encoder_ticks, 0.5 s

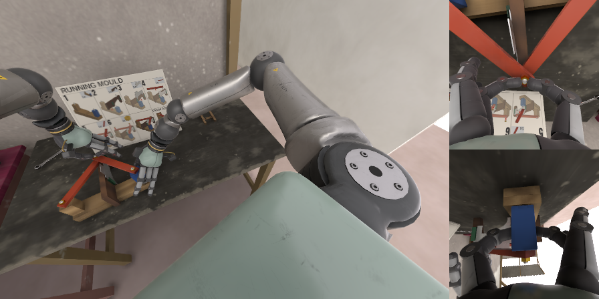R joints 94 36 -112 105 -27 8 -12, 539 33 68, 10 70 -71, -99 13 0, 30, tips 0 -25 128, 23 87 141, 0 23 130, -23 77 145. L joints 110 3 -134 54 -64 40 35, 687 124 112, 1 0 -100, 30 95 0, 7, tips 0 14 128, 23 -79 145, 0 -11 130, -23 -84 142. Torso joints 686. Base. Camera 114 -49 586, 48 -39 -79, -63 -78 0
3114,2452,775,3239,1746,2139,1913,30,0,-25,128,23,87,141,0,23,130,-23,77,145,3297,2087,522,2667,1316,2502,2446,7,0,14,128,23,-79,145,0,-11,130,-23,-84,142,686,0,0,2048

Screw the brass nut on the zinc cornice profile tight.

3115,2452,775,3239,1745,2139,1914,16,0,-17,125,23,90,140,0,10,124,-23,78,145,3275,2088,566,2634,1264,2474,2588,11,0,16,128,23,-80,144,0,-12,130,-23,-85,143,686,0,0,2048
